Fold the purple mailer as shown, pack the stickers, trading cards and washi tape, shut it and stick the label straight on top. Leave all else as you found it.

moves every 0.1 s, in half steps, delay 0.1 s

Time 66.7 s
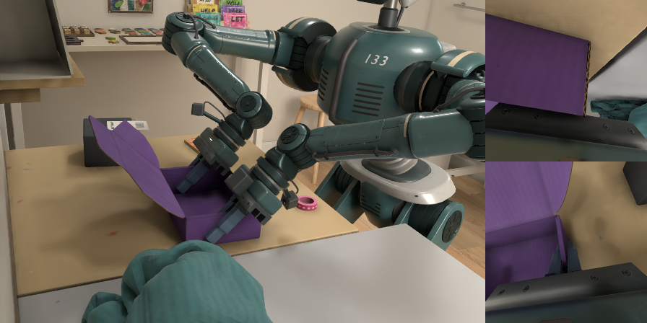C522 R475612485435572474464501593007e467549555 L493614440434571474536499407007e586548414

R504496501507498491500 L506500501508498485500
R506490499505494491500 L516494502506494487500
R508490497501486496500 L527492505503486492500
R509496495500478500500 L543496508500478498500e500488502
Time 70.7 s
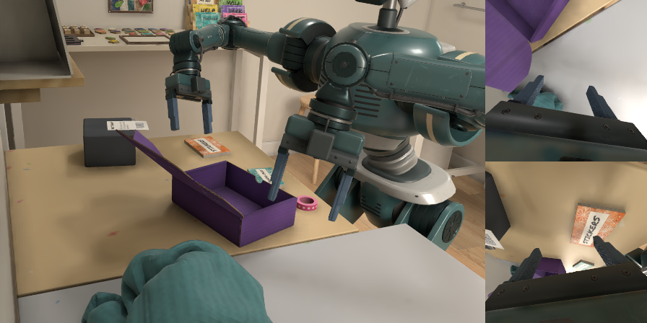C522 R477604546517585450570525567100e497560643 L528588423480597484595515472083e611539412

R519510534504524469500e533510518
R518510528506524469500e526510517
R517508522506522471500
R512504513504514481500
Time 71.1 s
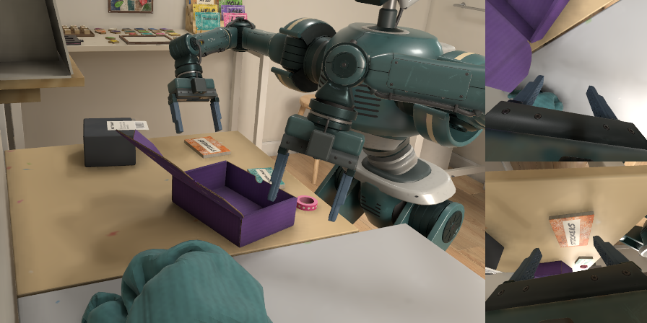C522 R480606552526582449583508555100e502562646 L528588423480597484595515472083e611539412

hold
hold
hold
hold
hold
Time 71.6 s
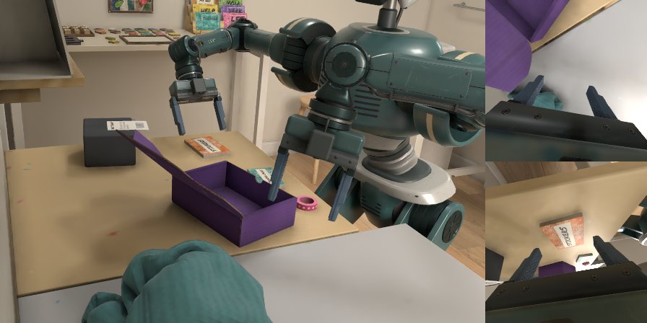C522 R482607554530581449587500550100e503562647 L528588423480597483595515472083e611539412

hold
R500498500
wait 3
R507520491500496500500
R516538484500494500500
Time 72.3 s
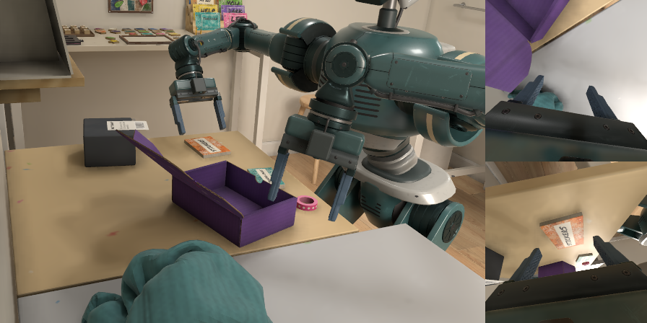C522 R482607554529581449587500550100e503562647 L528588423480597483595515472083e611539412

R516538484500494500500
R509524489
R505510493
hold
